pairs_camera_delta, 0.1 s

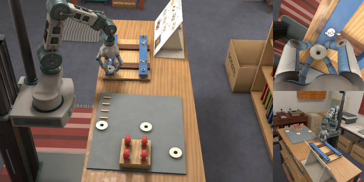R -150 -134 2001, -3 75 66, 96 20 -19, 61, tips 0 -40 158, 40 0 158, 0 40 158, -40 0 158. Base. Camera 1308, 2 -75 -67

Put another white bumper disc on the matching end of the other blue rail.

position x=+0 y=-3 z=-2 grip=+3 thumb thumb_x=+0 thumb_y=-3 thumb_z=+0 index index_x=+3 index_y=+0 index_z=+0 middle middle_x=+0 middle_y=+3 middle_z=+0 ring ring_x=-2 ring_y=+0 ring_z=+0 | base forward=+0 left=+0 turn_left=+0.0
